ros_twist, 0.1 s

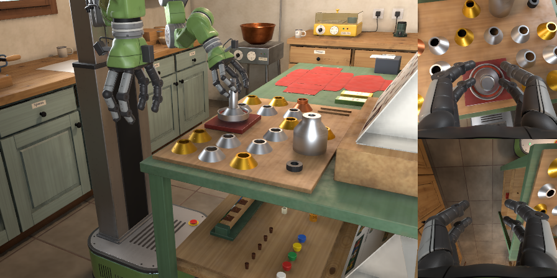R 453 -549 230, 0 0 -100, 0 100 0, 62, tips 18 -39 147, 18 39 147, -18 39 147, -18 -39 147. L 424 -8 137, 57 -10 -82, -17 -99 0, 44, tips 18 30 147, 18 -29 146, -18 -31 146, -18 30 146. Base. Camera 974 -1160 481, -46 80 -38, 87 49 -3

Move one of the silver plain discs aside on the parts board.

right_twist: {linear: {x: 0.000, y: 0.000, z: 0.000}, angular: {x: 0.00, y: 0.00, z: 0.00}}
right_gripper: {position: 0.063}
right_thumb: {thumb_x: 0.000, thumb_y: 0.000, thumb_z: 0.000}
right_index: {index_x: 0.000, index_y: 0.000, index_z: 0.000}
right_middle: {middle_x: 0.000, middle_y: 0.000, middle_z: 0.000}
right_ring: {ring_x: 0.000, ring_y: 0.000, ring_z: 0.000}
left_twist: {linear: {x: 0.000, y: -0.005, z: 0.013}, angular: {x: 0.00, y: 0.00, z: 0.00}}
left_gripper: {position: 0.045}
left_thumb: {thumb_x: 0.000, thumb_y: 0.000, thumb_z: 0.000}
left_index: {index_x: 0.000, index_y: 0.000, index_z: 0.000}
left_middle: {middle_x: 0.000, middle_y: 0.000, middle_z: 0.000}
left_ring: {ring_x: 0.000, ring_y: 0.000, ring_z: 0.000}
cmd_vel: {linear: {x: 0.000, y: 0.000}, angular: {z: 0.00}}
